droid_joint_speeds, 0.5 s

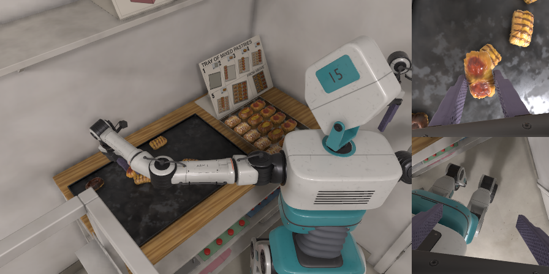R joints 148 52 -103 120 -31 97 -118, 239 -170 315, -15 13 -98, 15 -98 -15, 128. L joints 82 98 -81 50 -76 101 -70, 235 714 85, 7 -28 -96, -42 -88 23, 46. Torso joints 315. Base. Camera -651 423 1183, 70 -1 -72, -1 -100 0

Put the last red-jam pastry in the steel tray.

[0.00, 0.00, 0.00, 0.00, 0.00, 0.00, 0.00, 0.00, 0.17, 0.24, -0.04, 1.16, 0.01, -0.12, 0.78, 0.65, -0.001, 0.000, 0.000, 0.000]
